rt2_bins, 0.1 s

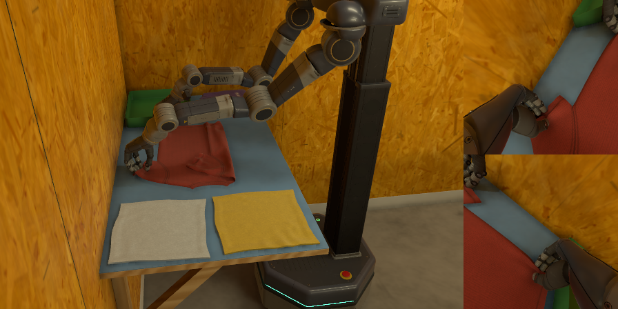R 611 -141 817, 2 0 -100, 100 1 2, 10, tips 15 33 125, 21 59 126, 4 56 126, -12 56 122, -27 62 109. L 689 126 816, 1 0 -100, -87 50 -1, 13, tips 15 -31 125, 21 -58 126, 4 -60 125, -12 -58 122, -28 -59 110. Base. Camera 563 1373 1564, -12 -86 -50, -99 14 -1

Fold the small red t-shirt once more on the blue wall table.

0 128 128 128 128 128 128 255 128 130 128 128 126 128 128 127 128 128 127 128 128 127 128 128 128 128 128 128 128 249 128 127 128 128 129 128 128 130 127 128 131 128 128 130 128 128 128 128
